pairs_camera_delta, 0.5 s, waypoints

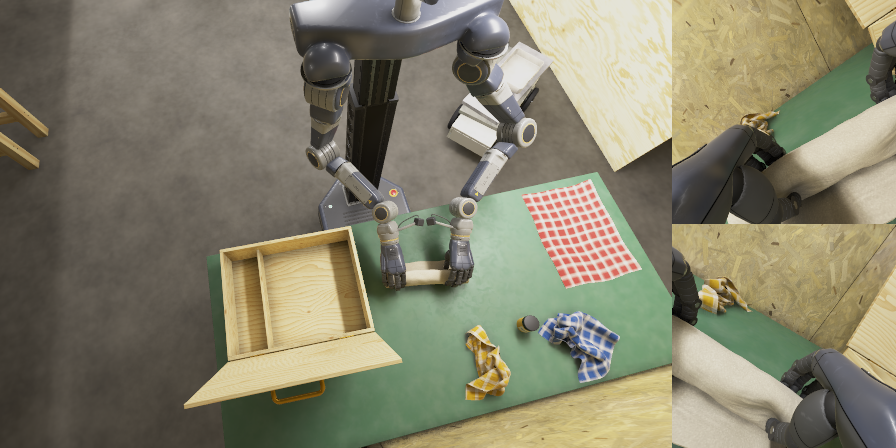R 210 185 1202, 16 71 69, 5 69 -72, 31, tips 16 24 124, 21 69 125, 4 70 125, -13 67 122, -28 67 109. L 371 176 1206, -11 73 68, -5 -69 73, 30, tips 15 -26 124, 21 -71 125, 4 -70 125, -12 -65 122, -28 -68 109. Base. Camera 2060, 0 -39 -92

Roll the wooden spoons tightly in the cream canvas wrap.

R: position x=-2 y=-4 z=-2 rotation rx=-15.1 ry=+0.4 rz=-2.6 grip=-3 thumb thumb_x=+0 thumb_y=+2 thumb_z=+0 index index_x=+0 index_y=-1 index_z=+0 middle middle_x=+0 middle_y=+0 middle_z=+0 ring ring_x=+0 ring_y=-1 ring_z=+0 little little_x=+0 little_y=+0 little_z=+0 | L: position x=+1 y=-11 z=-1 rotation rx=-14.7 ry=+0.3 rz=-2.6 grip=-1 thumb thumb_x=+0 thumb_y=+0 thumb_z=+0 index index_x=+0 index_y=+1 index_z=+0 middle middle_x=+0 middle_y=+0 middle_z=+0 ring ring_x=+0 ring_y=+0 ring_z=+0 little little_x=+0 little_y=+0 little_z=+0 | base forward=+0 left=+0 turn_left=+0.0
